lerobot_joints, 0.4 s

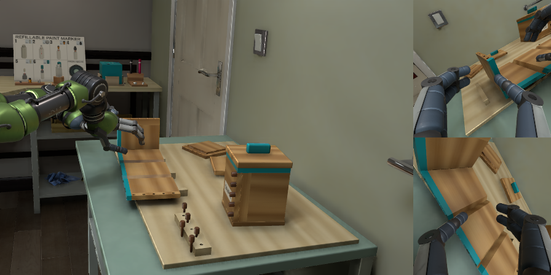R joints -39 16 86 13 -75 52, 585 157 902, 77 18 -61, 61 -48 63, 51, tips 0 -35 145, 12 33 146, -12 33 146. L joints 41 2 85 68 -98 -29, 559 335 925, 92 -39 -5, -36 -79 -50, 42, tips 0 30 145, 12 -29 146, -12 -29 146. Torso joints 661. Base. Camera 312 -1055 1296, 37 89 -28, 93 -37 6
{"right_j1.pos": -39.0, "right_j2.pos": 15.7, "right_j3.pos": 85.9, "right_j4.pos": 13.2, "right_j5.pos": -75.3, "right_j6.pos": 51.8, "right_grip.pos": 40, "right_thumb_x.pos": 0.0, "right_thumb_y.pos": -34.7, "right_thumb_z.pos": 145.3, "right_index_x.pos": 11.5, "right_index_y.pos": 32.9, "right_index_z.pos": 146.4, "right_middle_x.pos": -11.5, "right_middle_y.pos": 32.9, "right_middle_z.pos": 146.4, "left_j1.pos": 40.7, "left_j2.pos": 2.1, "left_j3.pos": 84.8, "left_j4.pos": 68.2, "left_j5.pos": -98.2, "left_j6.pos": -28.6, "left_grip.pos": 33, "left_thumb_x.pos": 0.0, "left_thumb_y.pos": 30.1, "left_thumb_z.pos": 145.2, "left_index_x.pos": 11.5, "left_index_y.pos": -28.9, "left_index_z.pos": 146.5, "left_middle_x.pos": -11.5, "left_middle_y.pos": -28.9, "left_middle_z.pos": 146.5, "t1.pos": 660.7, "forward.pos": 0.0, "left.pos": 0.0, "turn_left.pos": 0.0}

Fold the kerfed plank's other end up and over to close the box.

{"right_j1.pos": -38.1, "right_j2.pos": 3.3, "right_j3.pos": 101.3, "right_j4.pos": 2.2, "right_j5.pos": -85.4, "right_j6.pos": 45.6, "right_grip.pos": 40, "right_thumb_x.pos": 0.0, "right_thumb_y.pos": -35.0, "right_thumb_z.pos": 145.1, "right_index_x.pos": 11.5, "right_index_y.pos": 33.3, "right_index_z.pos": 146.4, "right_middle_x.pos": -11.5, "right_middle_y.pos": 33.3, "right_middle_z.pos": 146.4, "left_j1.pos": 39.6, "left_j2.pos": -4.0, "left_j3.pos": 84.7, "left_j4.pos": 81.5, "left_j5.pos": -91.5, "left_j6.pos": -19.0, "left_grip.pos": 35, "left_thumb_x.pos": 0.0, "left_thumb_y.pos": 31.4, "left_thumb_z.pos": 145.3, "left_index_x.pos": 11.5, "left_index_y.pos": -29.4, "left_index_z.pos": 146.5, "left_middle_x.pos": -11.5, "left_middle_y.pos": -29.4, "left_middle_z.pos": 146.5, "t1.pos": 660.7, "forward.pos": 0.0, "left.pos": 0.1, "turn_left.pos": 0.0}
